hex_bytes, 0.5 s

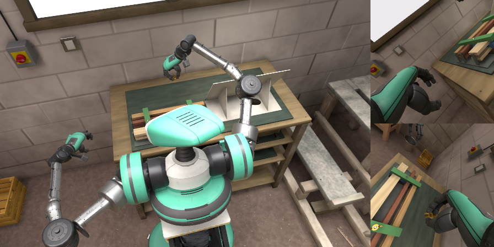R -89 849 1038, 13 98 17, -99 13 -2, 10, tips 15 33 125, 23 56 125, 6 58 125, -10 43 56, -22 42 51. L -508 1003 745, 6 91 41, -12 41 -90, 42, tips 15 -18 125, 24 -76 125, 6 -75 125, -10 -41 66, -22 -39 59. Base. Camera 1141, -3 76 65, 100 4 0

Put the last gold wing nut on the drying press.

93396D8E978B83A678FFF8008008008008008008008008008008008008008008008008008008008008009088008008008008008008008008008008008008008008007FF804801
